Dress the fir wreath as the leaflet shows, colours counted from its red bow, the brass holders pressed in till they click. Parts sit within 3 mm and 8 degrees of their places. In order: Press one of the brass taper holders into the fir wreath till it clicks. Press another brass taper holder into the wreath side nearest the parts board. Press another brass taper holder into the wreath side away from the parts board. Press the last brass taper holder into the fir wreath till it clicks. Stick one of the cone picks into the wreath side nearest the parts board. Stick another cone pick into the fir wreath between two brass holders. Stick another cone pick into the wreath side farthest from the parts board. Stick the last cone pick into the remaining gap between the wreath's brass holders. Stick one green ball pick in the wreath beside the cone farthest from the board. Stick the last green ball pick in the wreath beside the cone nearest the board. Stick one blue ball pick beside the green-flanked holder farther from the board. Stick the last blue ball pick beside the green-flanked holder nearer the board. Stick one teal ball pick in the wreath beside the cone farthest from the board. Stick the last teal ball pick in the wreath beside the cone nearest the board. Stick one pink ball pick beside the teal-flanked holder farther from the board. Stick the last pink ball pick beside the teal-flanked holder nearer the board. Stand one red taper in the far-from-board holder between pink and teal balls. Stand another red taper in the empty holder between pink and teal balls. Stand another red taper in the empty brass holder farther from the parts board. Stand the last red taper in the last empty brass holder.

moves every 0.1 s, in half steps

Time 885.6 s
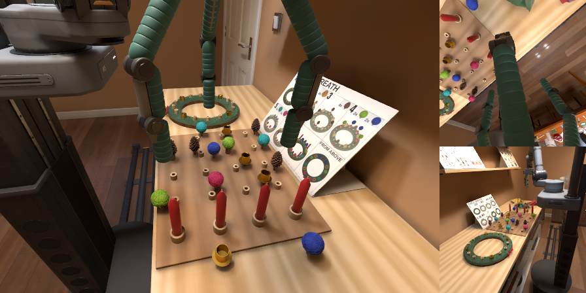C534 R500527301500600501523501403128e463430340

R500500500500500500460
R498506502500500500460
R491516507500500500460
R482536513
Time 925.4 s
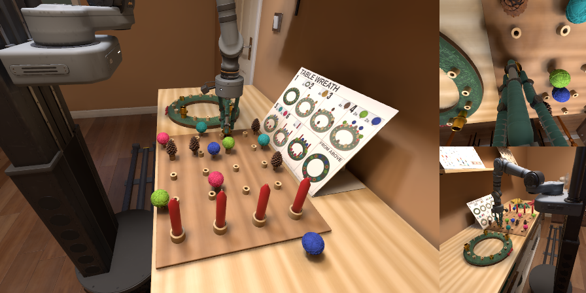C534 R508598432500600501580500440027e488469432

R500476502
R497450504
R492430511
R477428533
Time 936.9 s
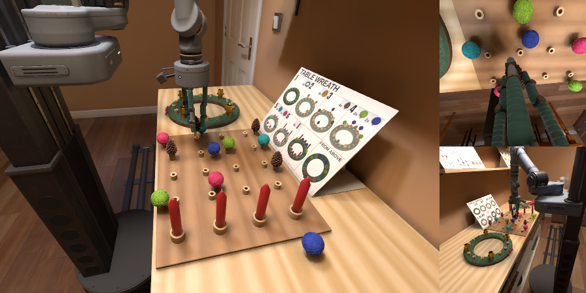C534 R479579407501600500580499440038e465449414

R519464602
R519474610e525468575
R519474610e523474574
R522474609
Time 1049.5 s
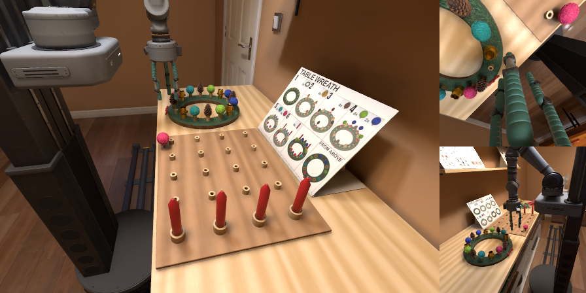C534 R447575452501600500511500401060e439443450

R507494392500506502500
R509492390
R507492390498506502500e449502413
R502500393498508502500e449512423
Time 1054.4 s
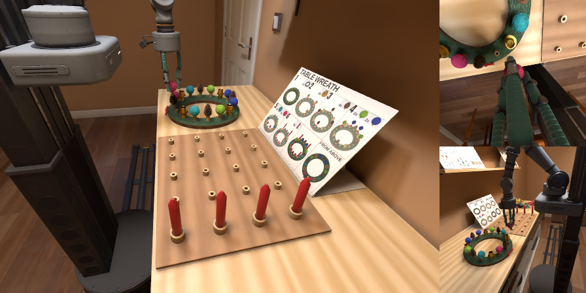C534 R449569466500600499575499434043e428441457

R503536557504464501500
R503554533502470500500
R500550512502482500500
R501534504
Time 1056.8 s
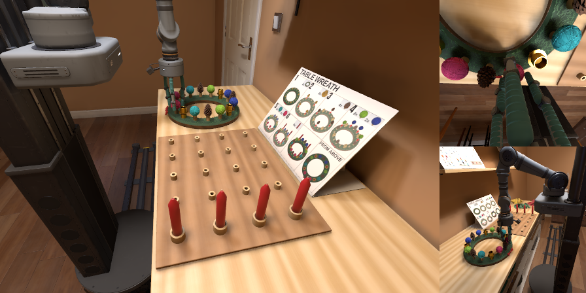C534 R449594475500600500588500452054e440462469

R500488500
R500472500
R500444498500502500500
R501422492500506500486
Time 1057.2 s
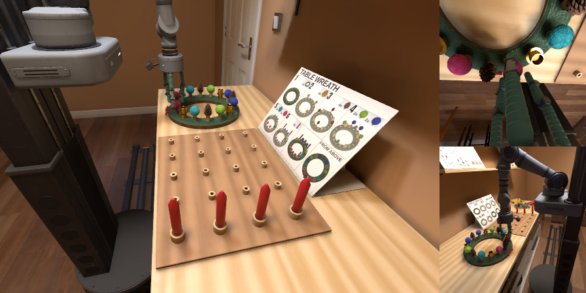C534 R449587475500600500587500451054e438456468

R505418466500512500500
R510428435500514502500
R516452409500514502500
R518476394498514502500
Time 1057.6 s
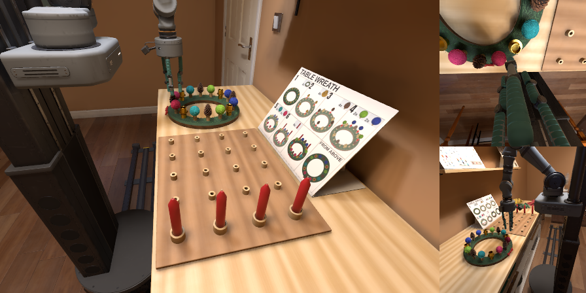C534 R450573466500600501583500445040e435443455

R518488385498514500500
R518490385498512500500e512490419
R518490385498512502500
R518490383498512502500
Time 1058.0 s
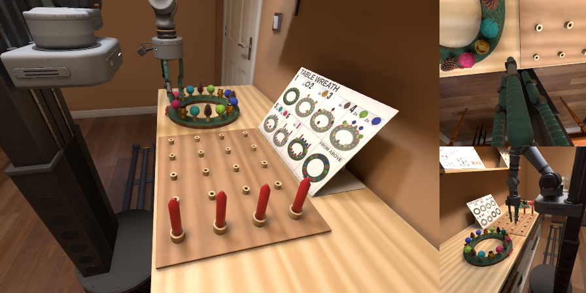C534 R455570439500600501577500436040e439440438

R518490383498514500500
R518490383498514500500
R518490383498512500500
R516490383498512502500e504504432
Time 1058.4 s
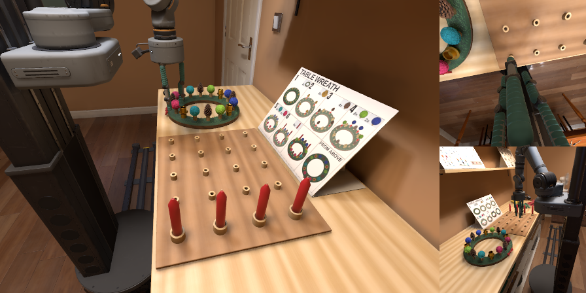C534 R459568418501600501571500430040e442438422

R516490383498512502500
R516490383498512502500
R518490383498514500500
R520490386498514500500
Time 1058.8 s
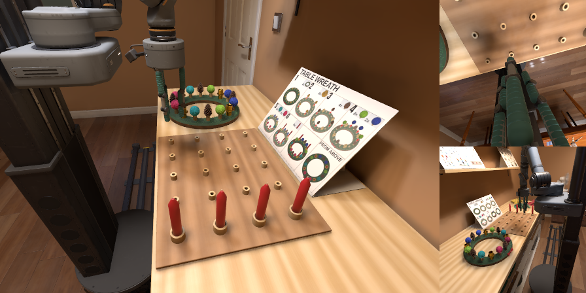C534 R464565391500600501564501423040e444439407

R518490385498512500500
R515490387498512500500
R515490387498512500500
R517490387498512500500
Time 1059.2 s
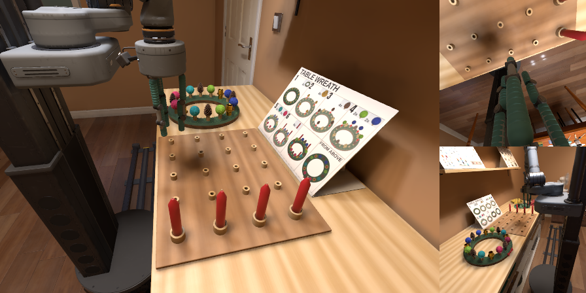C534 R468563367500600501556501417040e448442394

R517490387498512500500
R517490387498512500500
R517490387498512500500
R517490389498512500500e518530436
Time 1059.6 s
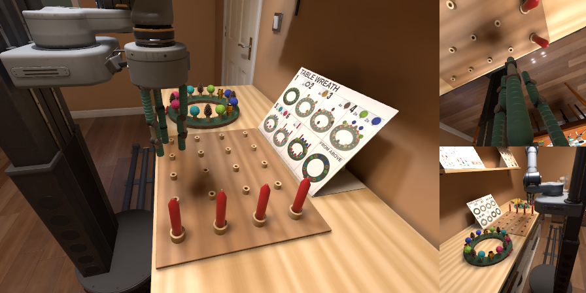C534 R472561346500600501549501413040e453447379

R517498389498514500500e519538432
R516510397498514500500
R512538421498514498500
R509562453498512498500
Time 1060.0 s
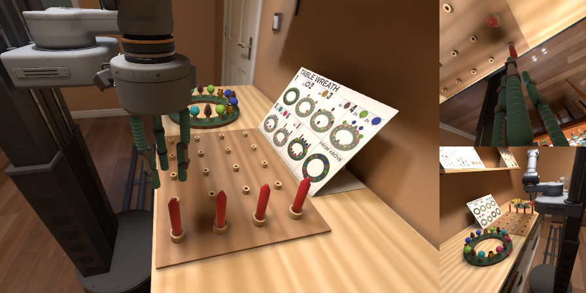C534 R476564321499600501539501408040e458456364

R503558480
R502538498
R501518504
R500506502
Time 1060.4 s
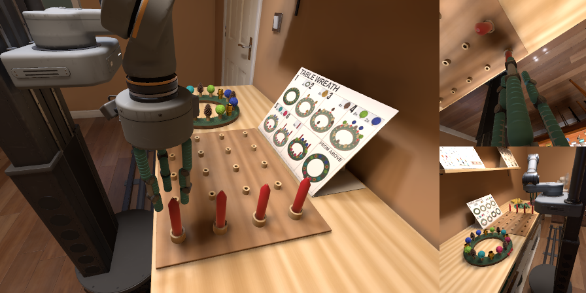C534 R477573319500600500537500407040e459462360

hold
hold
R501510504
R501524506
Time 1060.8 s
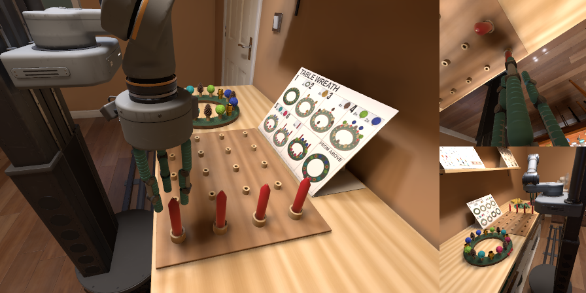C534 R477574319500600500537500407040e459462360

R503546507
R503562507
R503568507
R502564502
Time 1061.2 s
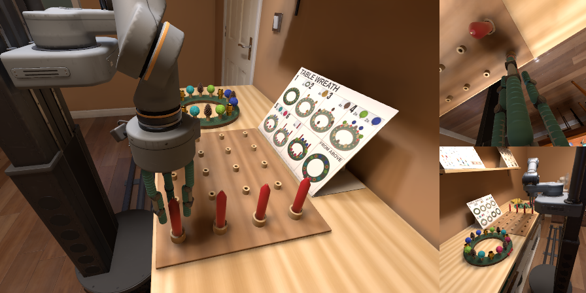C534 R477584320500600500537500407040e461470357

R500548500
R498530500
R498514500
hold
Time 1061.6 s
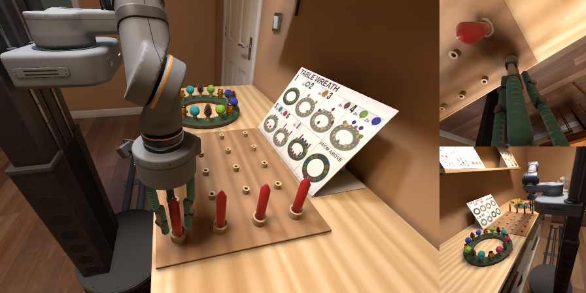C534 R477593321500600500537500407040e462475355

hold
R500498500500502500478
hold
R500500500500500500500
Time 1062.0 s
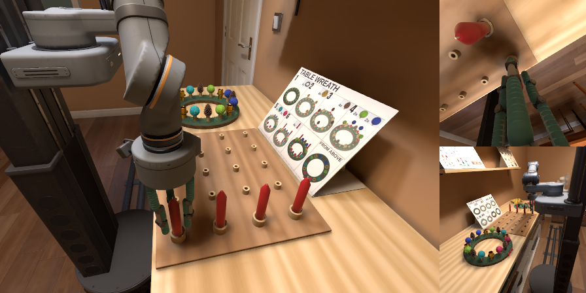C534 R477593320500600500536500407036e462475355

hold
hold
hold
hold
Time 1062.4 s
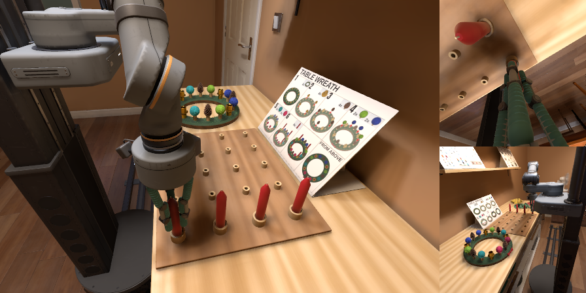C534 R477593320500600500536500407021e462475355

R500500500500500500496
R500498500
R500488500
R500472500
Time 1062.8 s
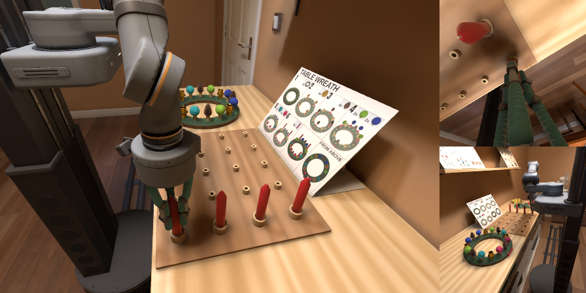C534 R477592320500600500536500407021e462474356

R500448500
R499426504
R499412520
R496414542
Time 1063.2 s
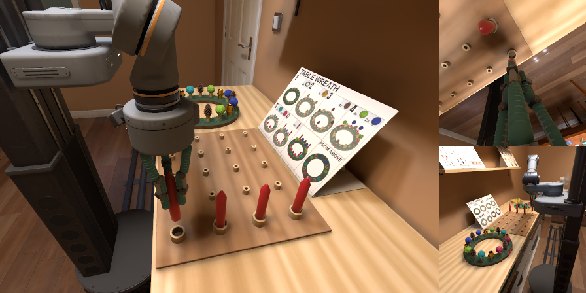C534 R477575323501600499536499407021e460463361

R493438572
R489466597
R487484609
R487490611
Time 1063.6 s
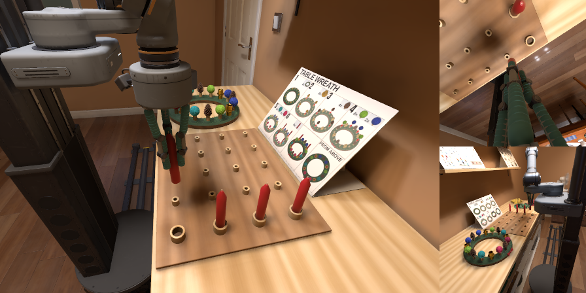C534 R474568344501600499536499407021e455451376

R489494610
R489494610
R487492609
R487492609
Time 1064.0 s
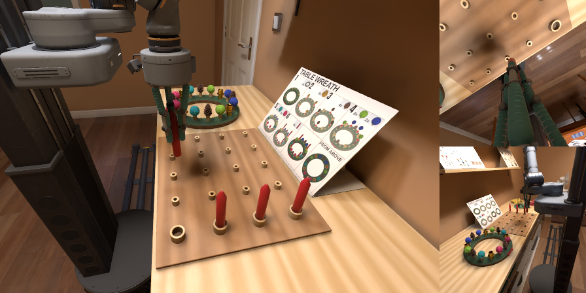C534 R471566367500600499536499407021e451445391

R487492611
R489492612
R489492612
R487492609
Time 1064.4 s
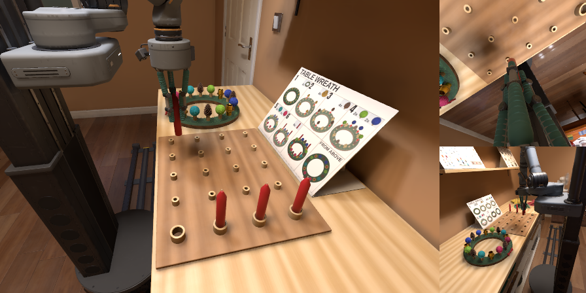C534 R467565391500600499536499407021e447439407

R487490609
R487490609
R487492609
R487492611
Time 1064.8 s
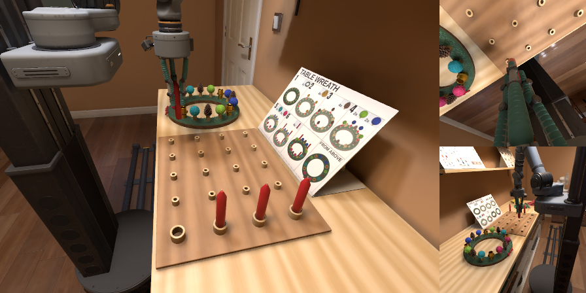C534 R464563414500600499536499407021e443436422

R489492612
R489492612
R489492612
R489492612
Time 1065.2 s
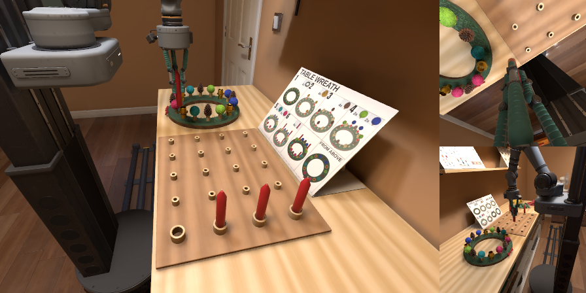C534 R461561435500600499536499407021e437434437

R487492611
R489492612
R489492610
R489492612
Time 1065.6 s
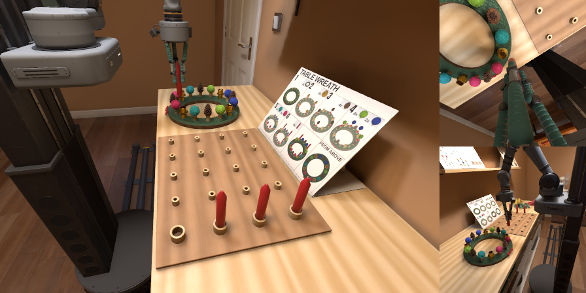C534 R457559461500600499536499407021e431435450

R489492612
R489492612
R489492612
R491490612504500499500
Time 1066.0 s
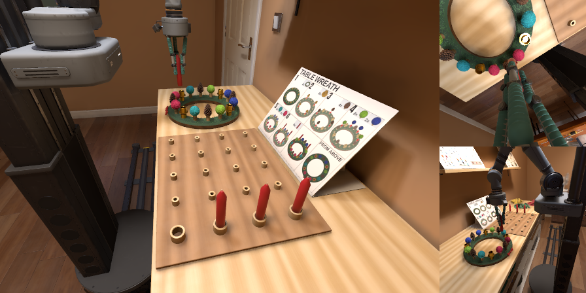C534 R454557485500600499536499407021e426437462

R491490612
R489494612e487526557
R491502610e491536559
R490516602
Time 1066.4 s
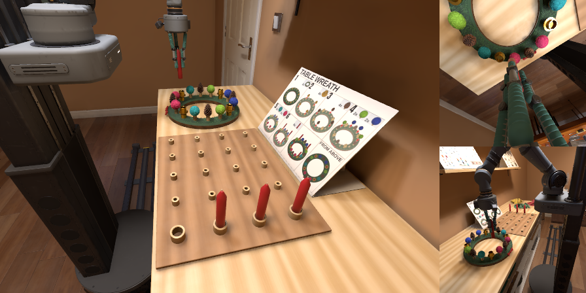C534 R451557508500600499536499407021e423443474

R495542574
R499562544
R503556519
R503536505
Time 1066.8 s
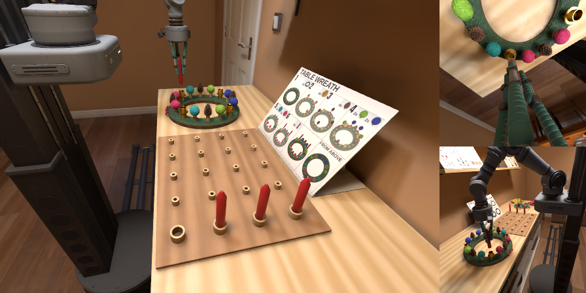C534 R450568517500600500536500407021e425452483

R504518499
hold
hold
hold
hold
